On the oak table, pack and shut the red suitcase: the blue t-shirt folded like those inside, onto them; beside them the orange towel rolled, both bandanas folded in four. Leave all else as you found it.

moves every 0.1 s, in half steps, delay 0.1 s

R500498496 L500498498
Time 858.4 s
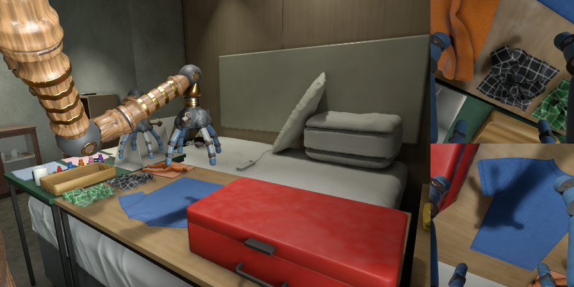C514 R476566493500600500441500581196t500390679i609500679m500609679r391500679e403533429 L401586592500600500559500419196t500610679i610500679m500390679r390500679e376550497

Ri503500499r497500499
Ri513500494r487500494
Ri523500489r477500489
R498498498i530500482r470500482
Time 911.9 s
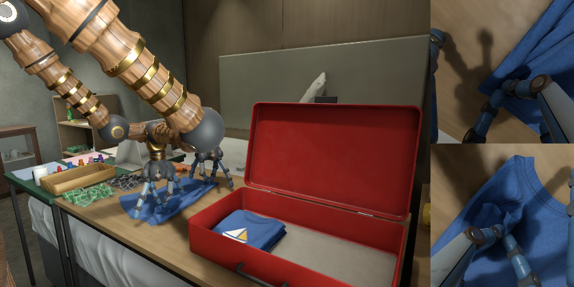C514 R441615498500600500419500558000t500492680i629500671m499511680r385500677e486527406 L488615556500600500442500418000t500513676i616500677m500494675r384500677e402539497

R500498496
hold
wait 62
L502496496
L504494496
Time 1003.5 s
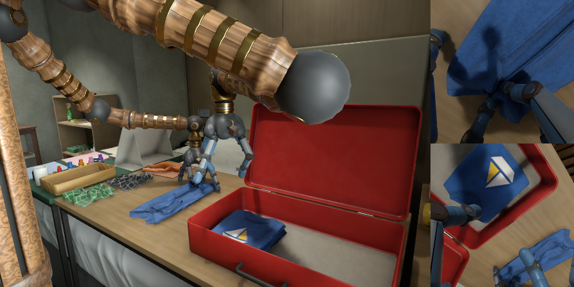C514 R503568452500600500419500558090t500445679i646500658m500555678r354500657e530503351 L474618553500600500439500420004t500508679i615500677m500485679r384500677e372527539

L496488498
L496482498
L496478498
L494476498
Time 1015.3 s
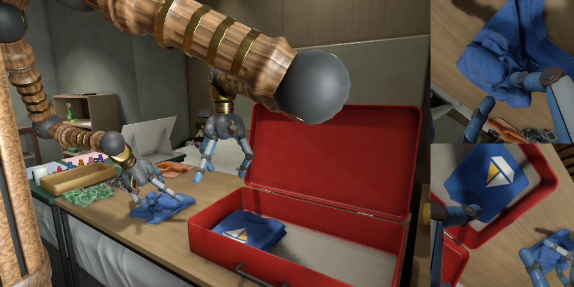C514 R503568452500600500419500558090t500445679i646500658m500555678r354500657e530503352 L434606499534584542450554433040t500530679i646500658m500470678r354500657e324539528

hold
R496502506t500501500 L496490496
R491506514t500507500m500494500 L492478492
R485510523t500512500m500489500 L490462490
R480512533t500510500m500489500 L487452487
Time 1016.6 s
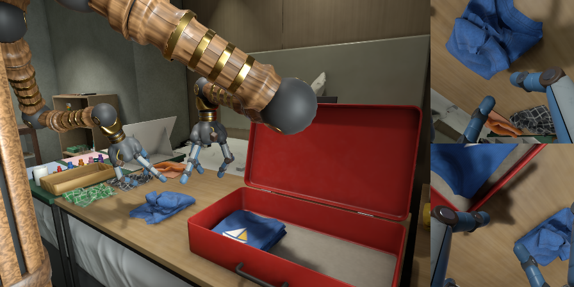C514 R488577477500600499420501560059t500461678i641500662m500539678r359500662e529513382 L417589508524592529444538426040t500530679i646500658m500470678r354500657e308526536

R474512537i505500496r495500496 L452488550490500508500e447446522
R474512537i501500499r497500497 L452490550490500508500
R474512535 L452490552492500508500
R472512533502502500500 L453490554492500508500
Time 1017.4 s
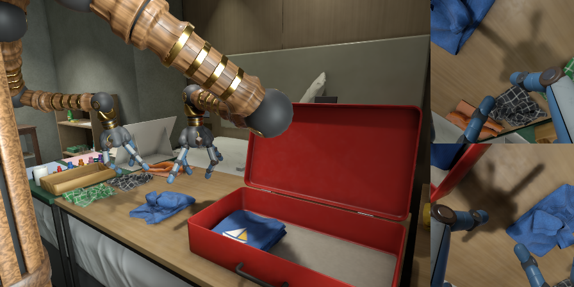C514 R477584494500600500420500561065t500458679i646500658m500542679r354500658e523519401 L396584531513598515441520422040t500530679i646500658m500470678r354500657e286503541

R466520538 L459488556492500508500
R464520540 L461488556492500506500e475448511
R462520538 L461490556494500506500
R462522538 L463488558494500506500
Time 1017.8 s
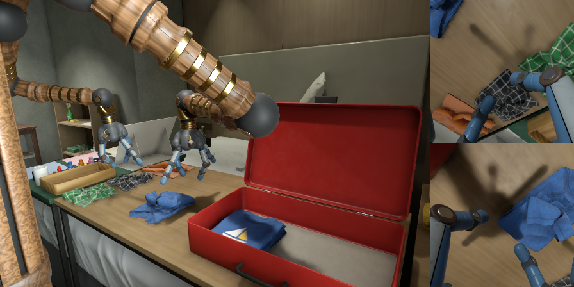C514 R469589503500600499420501561065t500458679i646500658m500542679r354500658e518521412 L387582544508599509440512421040t500530679i646500658m500470678r354500657e279492543

R464522538 L463488558494500506500
R464522536e478502547 L465490560496500506500
R462522534 L467490559494500506500
R462522534 L467490559494500506500
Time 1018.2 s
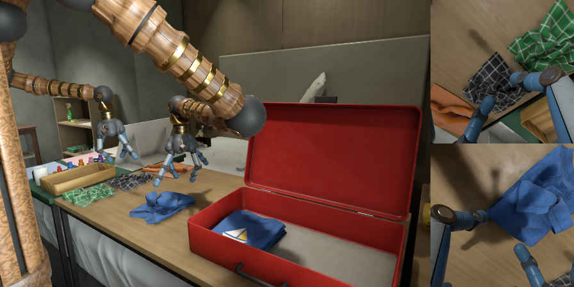C514 R461594512500600499420501561065t500458679i646500658m500542679r354500658e513522422 L379580557504600504440505421040t500530679i646500658m500470678r354500657e276484544

R465520530 L471492555496500504500
R469518527 L476494547496500504500
R477512519 L484494535498500504500
R485508511 L489496524498500502500
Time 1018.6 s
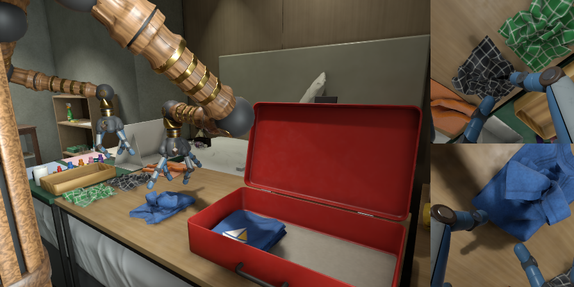C514 R454598519500600499420501561065t500458679i646500658m500542679r354500658e507524429 L374579568501600500439501420040t500530679i646500658m500470678r354500657e275480545

R492504504 L496496510e506490508
Le508492508
L500498498
hold
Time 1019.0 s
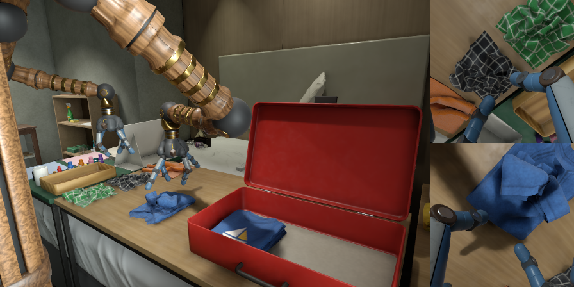C514 R453599520500600500420500561065t500458679i646500658m500542679r354500658e506524430 L373579570501600500439500420040t500530679i646500658m500470678r354500657e275479545

hold
hold
R502498496 L502498496
R504498496 L502498494
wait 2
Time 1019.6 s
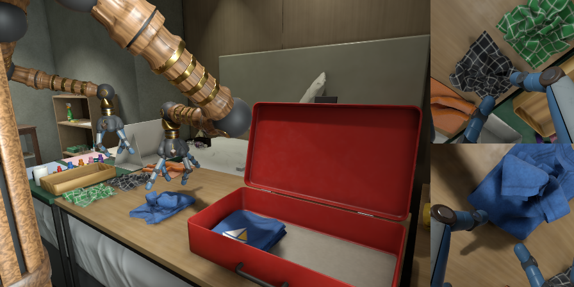C514 R453599519500600500420500561065t500458679i646500658m500542679r354500658e507524430 L373579570501600500439500420040t500530679i646500658m500470678r354500657e275479545

hold
R500502498
R498506498
R496512500
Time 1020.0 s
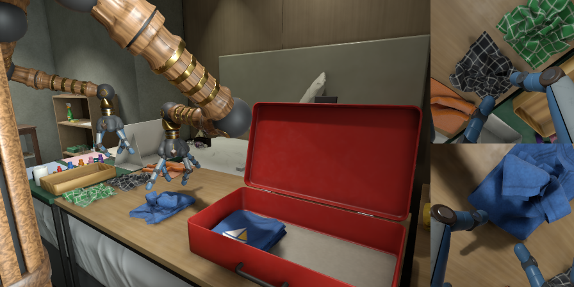C514 R453600520500600500420500561065t500458679i646500658m500542679r354500658e506524430 L373579570501600500439500420040t500530679i646500658m500470678r354500657e275479545

R496518502
R496522500
R496524500
R496524500
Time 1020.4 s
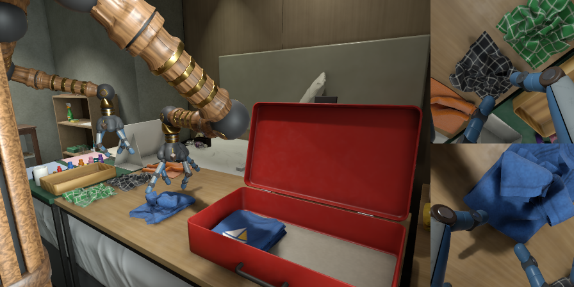C514 R452605520500600500420500561065t500458679i646500658m500542679r354500658e504526430 L373579570501600500439500420040t500530679i646500658m500470678r354500657e275479545

R496524498
R496526494
R494524492e494502504
R491520488
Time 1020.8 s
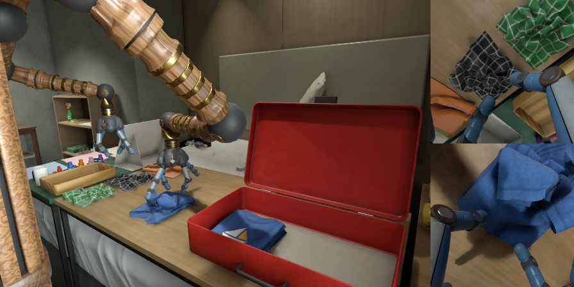C514 R451611520500600500420500560065t500458679i646500658m500542679r354500658e503527430 L373579570501600500439500420040t500530679i646500658m500470678r354500657e275479545

R489516485
R485510479
R485502477
R483498477
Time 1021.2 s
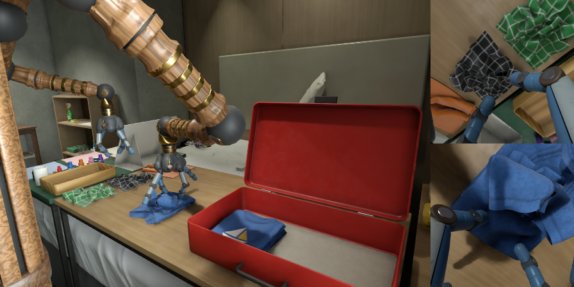C514 R448613516500600500420500560065t500458679i646500658m500542679r354500658e502529427 L373579570501600500439500420040t500530679i646500658m500470678r354500657e275479545

R483498477
R483498477
R483496477
R483496475
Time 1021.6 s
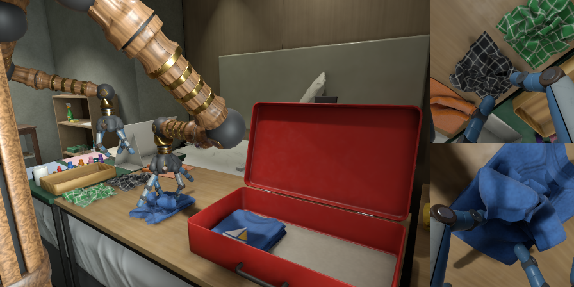C514 R444613512500600500420500560065t500458679i646500658m500542679r354500658e502531425 L373579570501600500439500420040t500530679i646500658m500470678r354500657e276479545

R483496475
R485496477
R483494477
R483494477
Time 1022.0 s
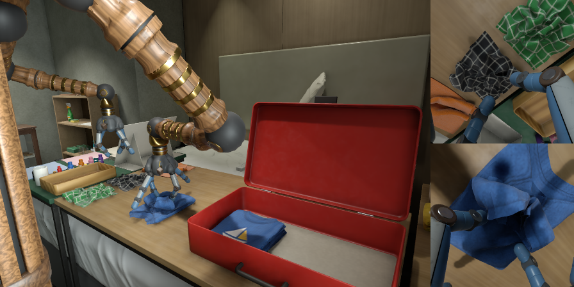C514 R441612507500600501420500561065t500458679i646500658m500542679r354500658e501533422 L373579570501600500439500420040t500530679i646500658m500470678r354500657e276479545

R483494477
R485494475
R483494475
R483496477
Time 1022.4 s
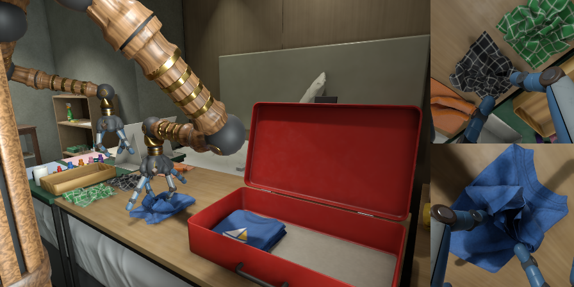C514 R437611502500600501420500561065t500458679i646500658m500542679r354500658e501534420 L373579570501600500439500420040t500530679i646500658m500470678r354500657e276479545

R483498477e500500500
R485498475
R485500475
R483500475
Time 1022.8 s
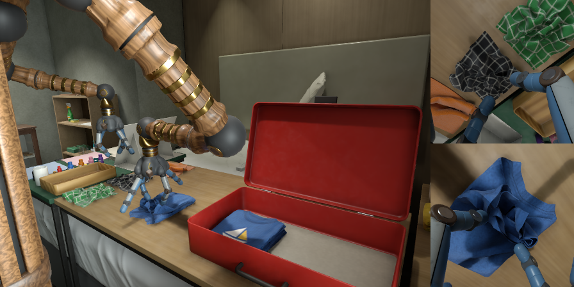C514 R433611497500600501420500561065t500458679i646500658m500542679r354500658e501535418 L373579570501600500439500420040t500530679i646500658m500470678r354500657e276479545

R485500477
R493500486
hold
R500498498
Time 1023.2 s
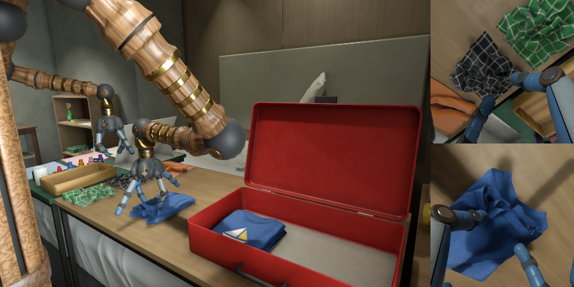C514 R431611495500600500420500561065t500458679i646500658m500542679r354500658e501536417 L373579570501600500439500420040t500530679i646500658m500470678r354500657e276479545

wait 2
R493500488
R487502479
R483502475
R483500475
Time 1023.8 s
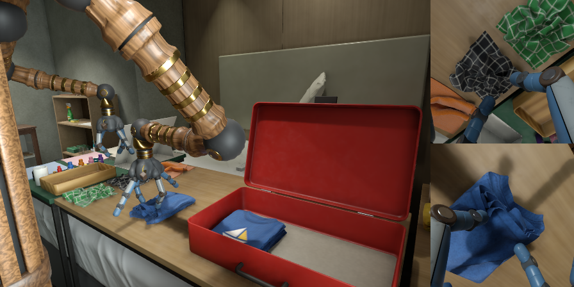C514 R429611492500600500420500561065t500458679i646500658m500542679r354500658e500536415 L373579570501600500439500420040t500530679i646500658m500470678r354500657e276479545

R483502475
R485502477
R485504477
R483504477
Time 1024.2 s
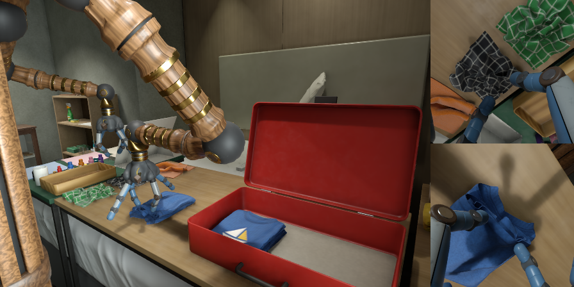C514 R426612487500600500420500561065t500458679i646500658m500542679r354500658e499538413 L373579570501600500439500420040t500530679i646500658m500470678r354500657e276479545

R483504475
R485502475
R487498475
R487494475
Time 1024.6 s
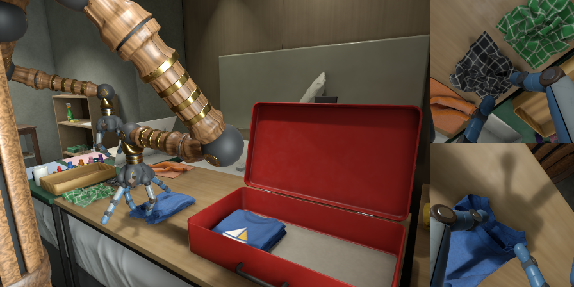C514 R422613483500600500420500561065t500458679i646500658m500542679r354500658e499539411 L373579570501600500439500420040t500530679i646500658m500470678r354500657e276479545

R489486479
R493480484
R497476488
R498474492
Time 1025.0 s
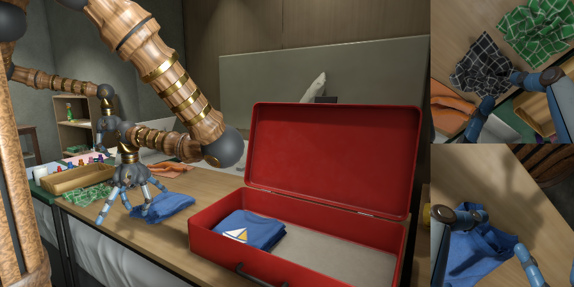C514 R420609479500600501420500561065t500458679i646500658m500542679r354500658e499539411 L373579570501600500439500420040t500530679i646500658m500470678r354500657e276479545

R500472496
R502472500
R504472502
R504474502
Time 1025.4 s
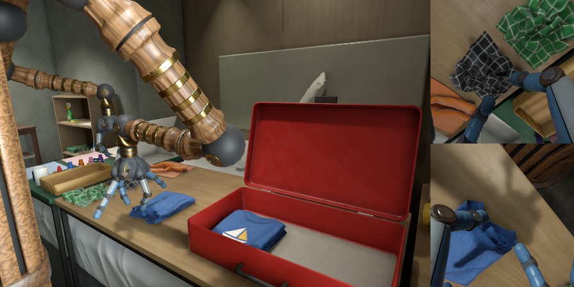C514 R420604479500600500420500561065t500458679i646500658m500542679r354500658e500538411 L373579570501600500439500420040t500530679i646500658m500470678r354500657e276479545

R506474502
R510474504
R510476506
R510478508
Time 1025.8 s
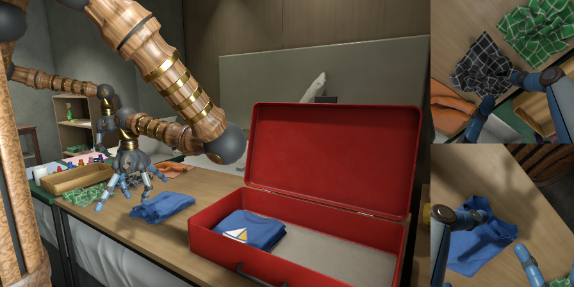C514 R422598480500600500420500561065t500458679i646500658m500542679r354500658e501537413 L373579570501600500439500420040t500530679i646500658m500470678r354500657e276479545

R512480509
R514480509
R514482511
R512486509
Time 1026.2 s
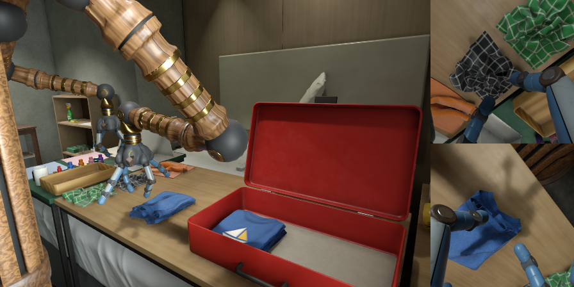C514 R425593483500600500420500560065t500458679i646500658m500542679r354500658e502535414 L373579570501600500439500420040t500530679i646500658m500470678r354500657e276479545

R510488506
R508492502500500500500
R504496500
R502498498
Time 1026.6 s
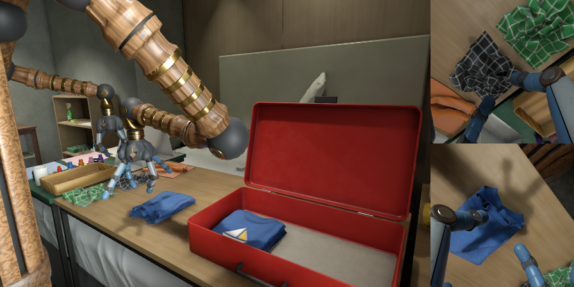C514 R426592484500600500420500560065t500458679i646500658m500542679r354500658e503535415 L373579570501600500439500420040t500530679i646500658m500470678r354500657e276479545

hold
hold
R502500500500504500500t500503500m500498500
R506500504498512500500t500505500m500495500
R510500510498520500500t500501500m500499500e503494512
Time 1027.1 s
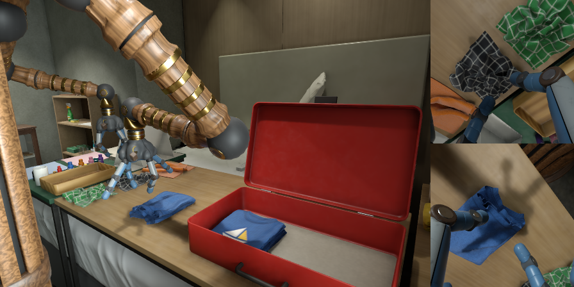C514 R427592485500600500422500562062t500459679i646500658m500541679r354500658e502535415 L373579570501600500439500420040t500530679i646500658m500470678r354500657e276479545

R513498515498524500500t500504499i498500501m500493498r502500502e513482521
R517500519498530500500t500502500i500500499m500498500r499500500e505490516
R517502521498534500500t500504499i499500500m500495499r501500501e503492514
R519500523498534502500t500508497i496500504m500489496r504500504e507486516
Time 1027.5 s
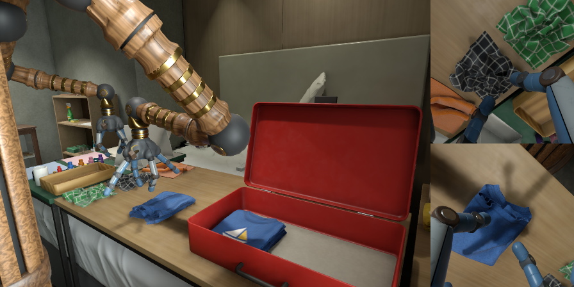C514 R430592489500600498437502577054t500463678i644500658m500536678r354500657e503533418 L373579570501600500439500420040t500530679i646500658m500470678r354500657e276479545

R521500523498534502500t500499501i501500500m500501501r499500499e501494512
R521502525498534500500i502500498m500505502r497500497e490506506
R519504525498534500500r497500497
R521504525498534500500
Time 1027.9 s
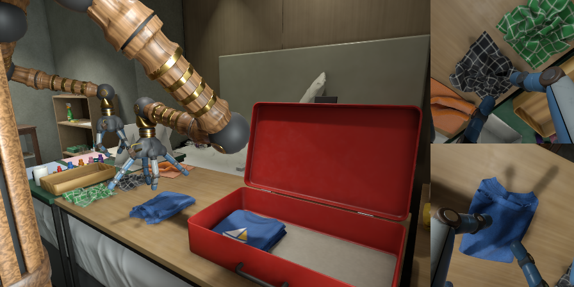C514 R434592495499600495459504591053t500463679i645500659m500535678r355500658e502533419 L373579570501600500439500420040t500530679i646500658m500470678r354500657e276479545

R521506523498534500500i501500499
R521506525498534500500
R521506525498534500500
R523506525498534500500
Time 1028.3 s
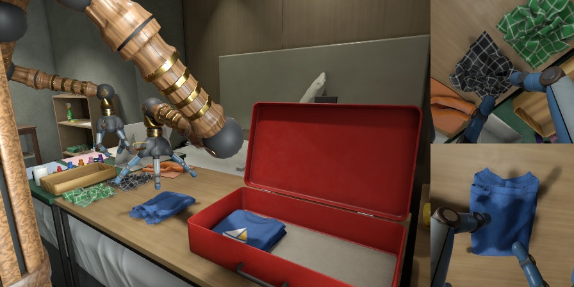C514 R439594501497600493485506599055t500463679i646500657m500537679r354500657e498536419 L373579570501600500439500420040t500530679i646500658m500470678r354500657e276479545

R523506527498534500500
R523506527498534500500e489502514
R523508527498534500500e491500514
R525510529498534500500
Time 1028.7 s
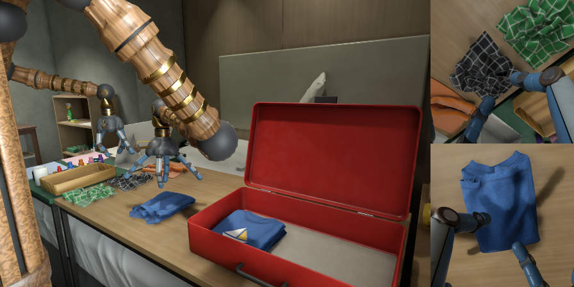C514 R444596507494599492511509599055t500463679i646500657m500537679r354500657e495537422 L373579570501600500439500420040t500530679i646500658m500470678r354500657e276479545

R525512529496534500500
R527516531496532500500
R525522531496530500500
R525530531496528500500
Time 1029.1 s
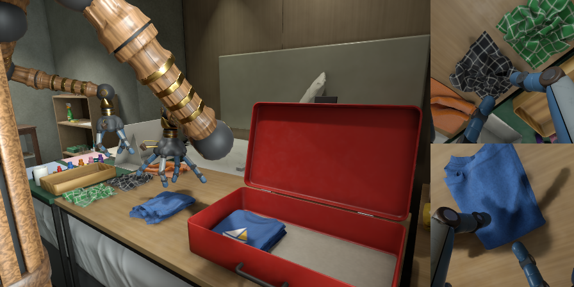C514 R449599515492599489536513592055t500463679i646500657m500537679r354500657e492537426 L373579570501600500439500420040t500530679i646500658m500470678r354500657e276479545

R523534527496526500500
R517540519496526498500
R511544513496524498500
R506542504498516500500e492500510
